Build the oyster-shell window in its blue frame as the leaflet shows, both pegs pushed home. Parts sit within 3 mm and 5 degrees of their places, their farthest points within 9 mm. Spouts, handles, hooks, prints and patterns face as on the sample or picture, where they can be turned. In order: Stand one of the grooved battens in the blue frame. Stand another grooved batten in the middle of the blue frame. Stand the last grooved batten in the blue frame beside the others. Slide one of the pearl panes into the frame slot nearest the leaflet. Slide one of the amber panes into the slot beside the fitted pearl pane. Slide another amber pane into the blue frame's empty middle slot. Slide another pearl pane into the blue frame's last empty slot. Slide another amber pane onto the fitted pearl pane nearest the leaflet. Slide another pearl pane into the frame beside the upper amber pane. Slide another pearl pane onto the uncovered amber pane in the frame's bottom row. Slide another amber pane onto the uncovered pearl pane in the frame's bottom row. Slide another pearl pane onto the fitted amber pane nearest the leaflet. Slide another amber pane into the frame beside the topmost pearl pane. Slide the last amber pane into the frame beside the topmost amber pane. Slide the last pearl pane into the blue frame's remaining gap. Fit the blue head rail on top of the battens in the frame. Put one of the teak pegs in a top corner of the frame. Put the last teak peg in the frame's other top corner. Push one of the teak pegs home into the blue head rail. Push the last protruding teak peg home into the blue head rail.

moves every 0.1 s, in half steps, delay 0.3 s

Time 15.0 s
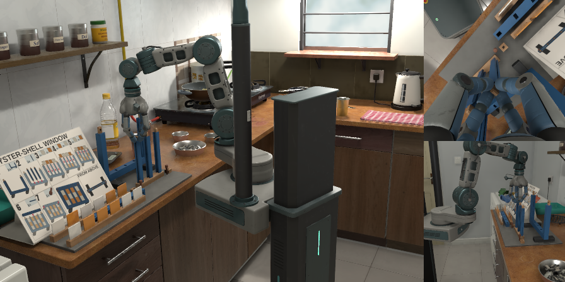C517 R426631685500600500413500550010t500486658i514500658m500515658r486500658e497552676

Rt500510496i488500493m500485493r512500493
Rt500518491i476500484m500473485r524500484
R500500500t500524486i467500475m500465477r532500475
R500488500t500522486i468500476r531500476
R500474502m500467477
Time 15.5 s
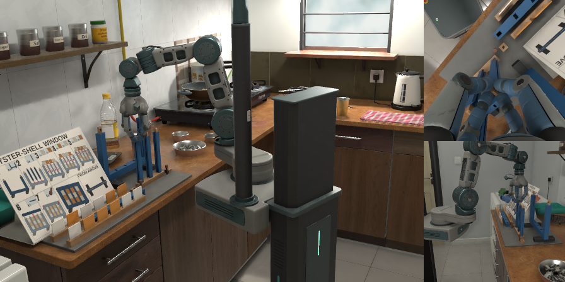C517 R426631685500600500413500550008t500487657i511500658m500514657r489500658e497552676

R500460502r530500477
R494454503
R474450514
R450454531
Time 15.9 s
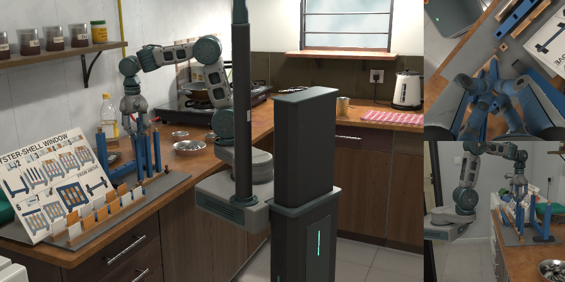C517 R426628685500600500413500550006t500488657i510500657m500513657r490500657e497551676

R426470545
R415484551
R419496548
R432502540e424538521
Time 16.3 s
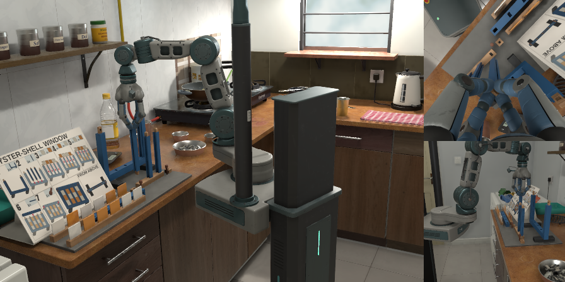C517 R419618689500600500413500550006t500488657i510500657m500513657r490500657e488554677

R450506529e447538523
R469506521e466530518
R486502511
R494500503
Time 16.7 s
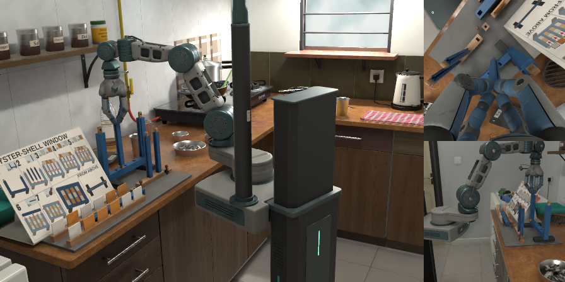C517 R403617698501600500413501550006t500488657i510500657m500513657r490500657e471561681

hold
hold
R498502500
R498504500
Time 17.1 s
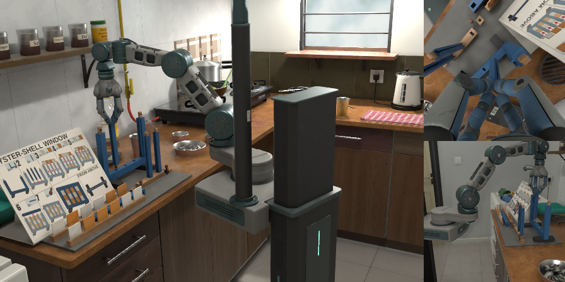C517 R400617700500600500413500550006t500488657i510500657m500513657r490500657e469563682

R496504501
R496504501
hold
hold
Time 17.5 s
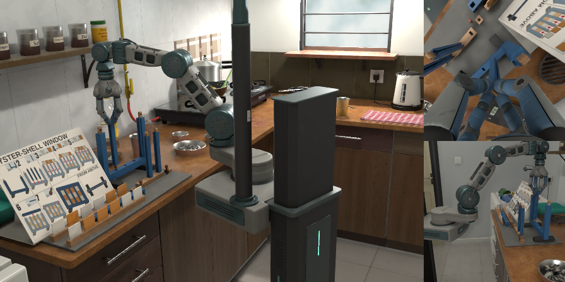C517 R400618700500600500413500550006t500488657i510500657m500513657r490500657e469564682

hold
R500504500
R502510500
R502514500
R504516501
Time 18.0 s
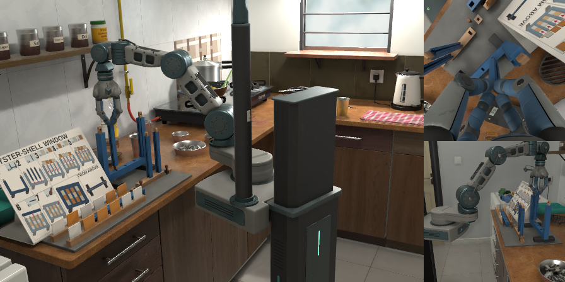C517 R400618700500600500413500550006t500488657i510500657m500513657r490500657e469564682

R504522501t500521487r531500476e506492497
R504528499e505492495
R502532500
R500534500
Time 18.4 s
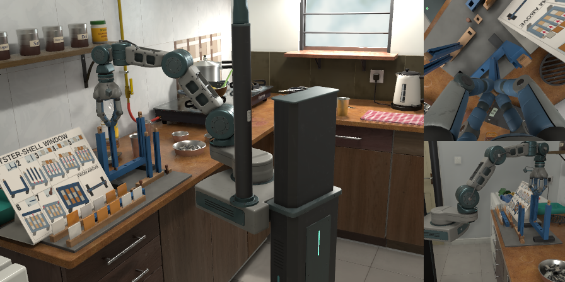C517 R400620700500600500413499550006t500488657i510500657m500513657r490500657e470563682

R498532502
hold
R500516500
R500514500
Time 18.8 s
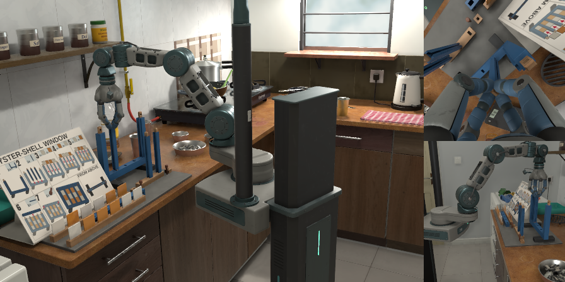C517 R401623700499600500413499550006t500488657i510500657m500513657r490500657e470562681

R498508500
R500506500
R500504500
hold
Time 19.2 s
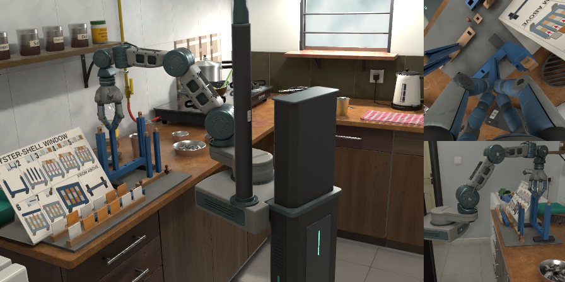C517 R401623700499600500413499550006t500488657i510500657m500513657r490500657e470562681

hold
Rt500517491i476500484m500474484r524500484
Rt500506497i491500495m500491495r509500495
Rt500499500i501500500m500501500r499500500
R500506500t500497500i503500500m500503500r497500500
Rt500495500i505500500m500505500r495500500
Rt500489500i512500500m500510500r487500500
Ri514500500r486500500
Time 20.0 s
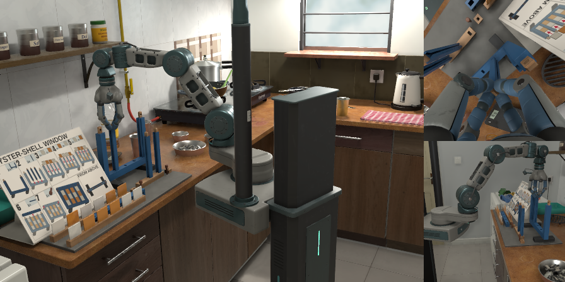C517 R401623700500600500413500550010t500486657i512500657m500515658r489500657e470562681

Rt500495500m500505500
Ri504500500r497500500
Ri499500500
R500498500
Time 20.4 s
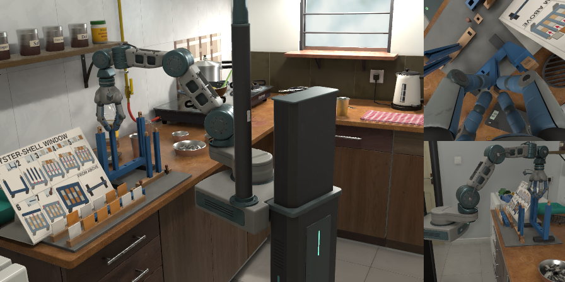C517 R401624700500600500413500550029t500476657i523500657m500524658r477500657e470562681

R500488500
R500474500
R506460499
R520454499
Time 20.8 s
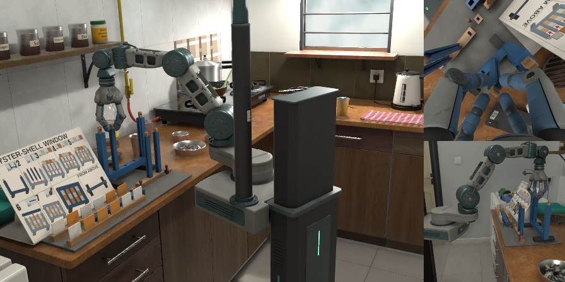C517 R400623700500600500413500550029t500476657i524500657m500524658r476500657e470562681

R552476495e548464482
R584508494e581450476
R600526492
R602528493
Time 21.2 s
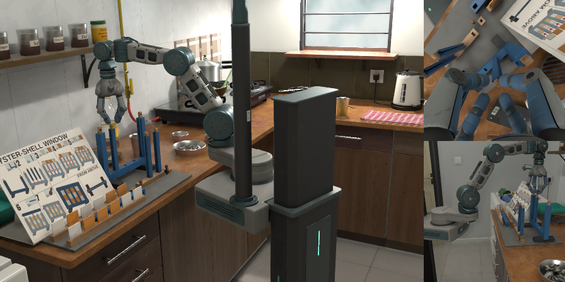C517 R405616700500600500413500550029t500476657i524500657m500524658r476500657e475559680

R596528494
R586530492500498498500
R556536493
R524538496
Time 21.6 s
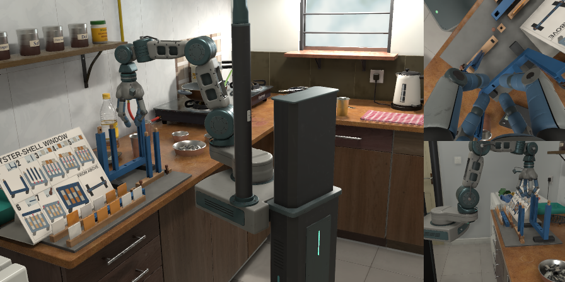C517 R426622698499600500413499550029t500476657i524500657m500524658r476500657e496551677

R504536499
R500528500
R502514500
hold
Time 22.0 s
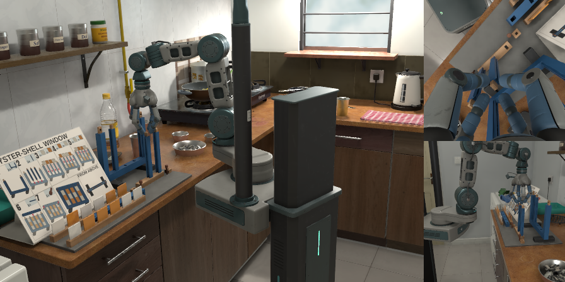C517 R434629697500600500413500549029t500476657i524500657m500524658r476500657e502550676

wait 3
Rt500504501i496500501m500494500r504500501
hold
Rt500505500i496500500m500494500r504500500
Rt500506500i495500500m500494500r506500500
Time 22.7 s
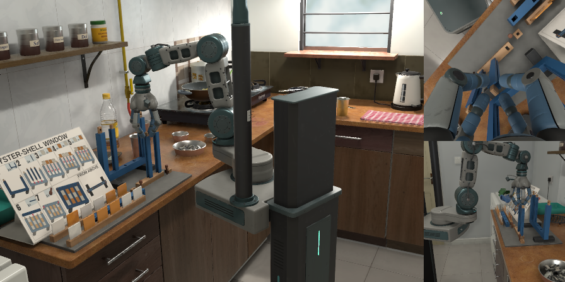C517 R434631697500600500413500549029t500476657i524500657m500524658r476500657e501550676

Rt500506500i494500500m500494500r506500500
Rt500506500m500494500r505500500
Rt500506500i495500500m500494500r506500500
Rt500501499i494500500m500499499r506500500
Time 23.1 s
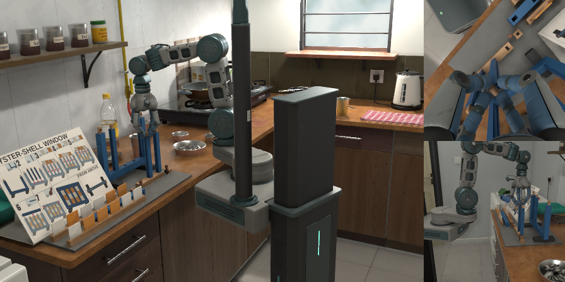C517 R434631697500600500413500549015t500483658i518500658m500517658r481500658e501550676

Ri494500500r506500500
Ri494500499r501500499
Rt500506497i494500496m500491496r507500496
Rt500515493i482500489m500478489r520500488
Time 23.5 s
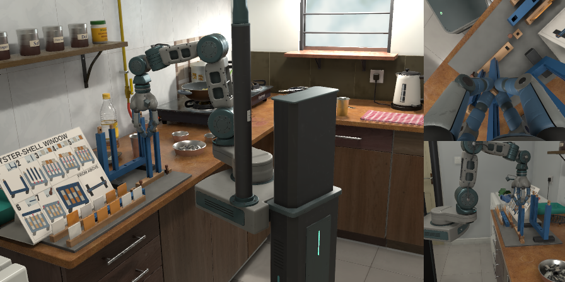C517 R434631697500600500413500549010t500486659i512500658m500515659r487500658e501550676

Rt500518490i477500484m500473484r526500483
Rt500517491r525500484
R500494500
R500482500
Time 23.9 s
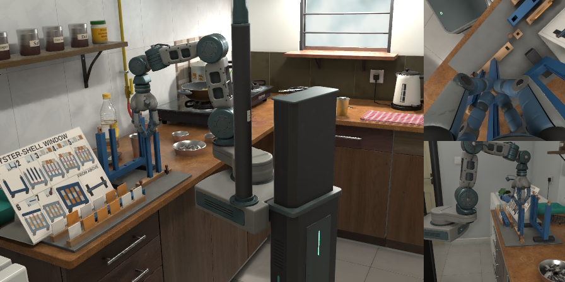C517 R434631697500600500413500549007t500487657i510500657m500514658r489500657e501550676

R500468502
R498456502
R485452509
R461452523
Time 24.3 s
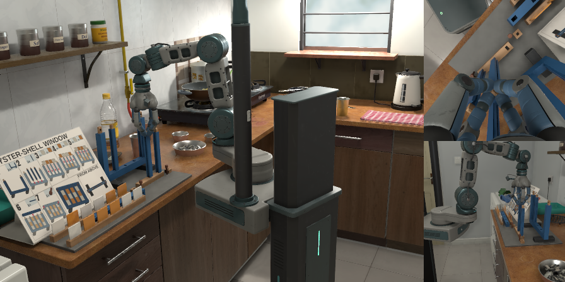C517 R434628697500600500413500549007t500487657i510500657m500513658r489500657e502550676

R435462537t500518490i475500483m500471482r527500482
R416478546t500520488i472500480m500468479r530500479
R415492549t500522487i469500477m500466476r533500476
R424500543
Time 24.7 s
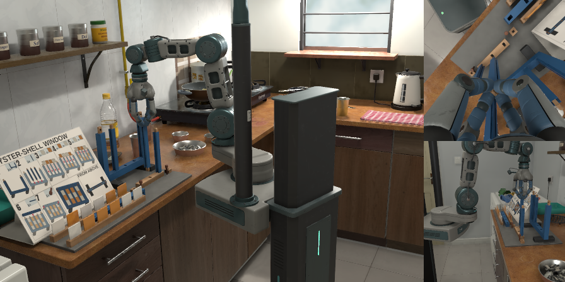C517 R428618701500600500413500549007t500487657i510500657m500513658r489500657e494552678

R441504534
R460506525
R476506514
R491502506t500520488i472500480m499469479r530500479
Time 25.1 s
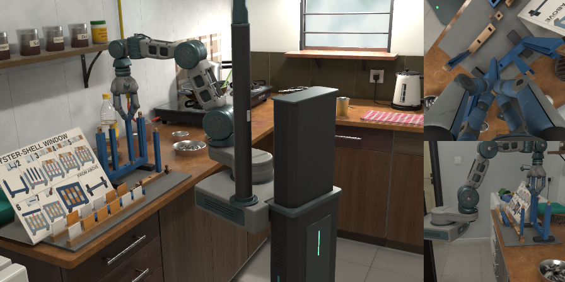C517 R412616710501600500413501549006t500488657i509500657m500513658r489500657e476558683

Rt500516491i478500485m499475484r524500484
R500500500
Rm499474484
Rm499474484
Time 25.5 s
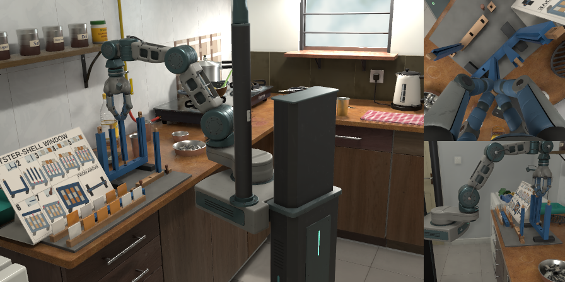C517 R407617713500600500413500549006t500488657i510500657m500513658r489500657e473560683

hold
hold
R498502500
hold
R498504502
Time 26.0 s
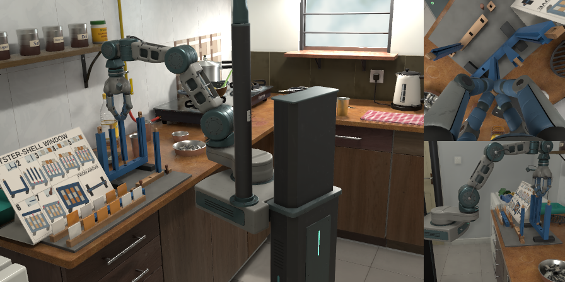C517 R407617713500600500413500549007t500487657i510500657m500513658r489500657e473560683

R498504502
R498502502
hold
hold
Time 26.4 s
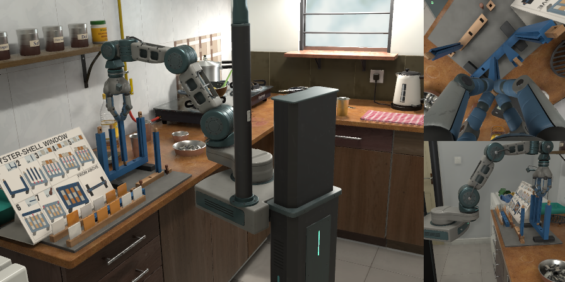C517 R407618713500600500413500549007t500487657i510500657m500513658r489500657e472560683

R500504500
R502510502
R502514500
R504516497
R504522497i476500484m499473483r526500483
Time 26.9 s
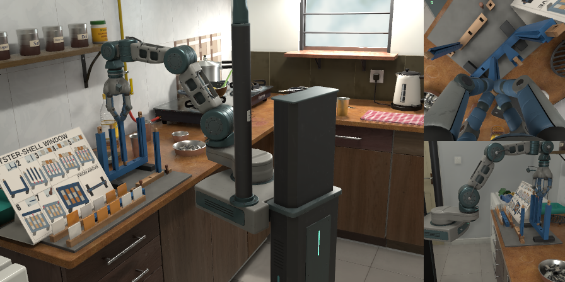C517 R407619713500600500413500549007t500487657i510500657m500513658r489500657e472560683

R502526498t500519489i473500481m499470480r529500480
R502530498t500521488i470500478m499467477r531500477
R500532500t500522487i469500477m499466476r533500476
Rm499466475
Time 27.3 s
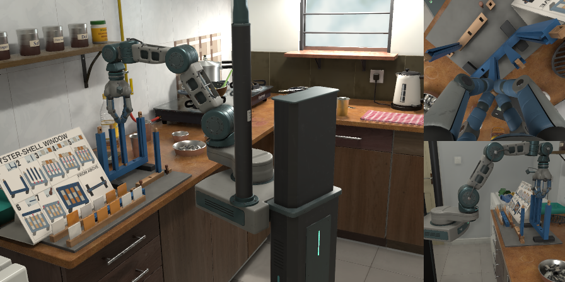C517 R407621713500600501413499549007t500487657i510500657m500513658r489500657e474560684

R500520500t500522486r532500476
R500516500
R500512500
R498508502
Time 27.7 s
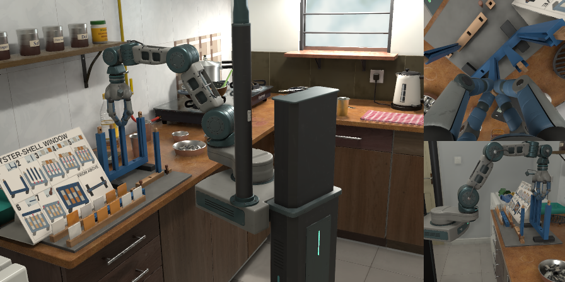C517 R408623713499600501413499549006t500488657i509500657m500513658r490500657e474559684

R500504500
R500504500
hold
hold
Rt500512494i483500490m500481490r517500490
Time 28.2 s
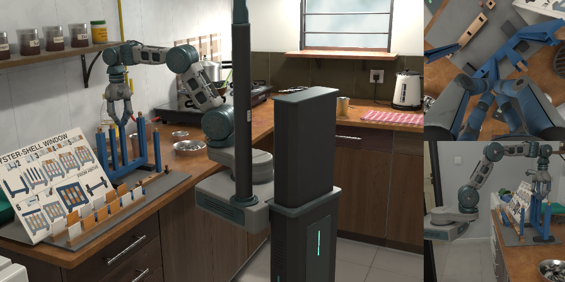C517 R408623713500600500413500549007t500487657i510500657m500513658r489500657e474560684

Rt500501500i501500500m500501500r501500500
Rt500498500i502500500m500502500r498500500
Rt500496500i504500500m500504500r496500500
Rt500490499i512500499m500509499r489500499
Rt500488500i514500500m500510499r487500500
Rt500493500i510500500m500506499r489500500
Rt500499500r496500500
R500494500i500500501
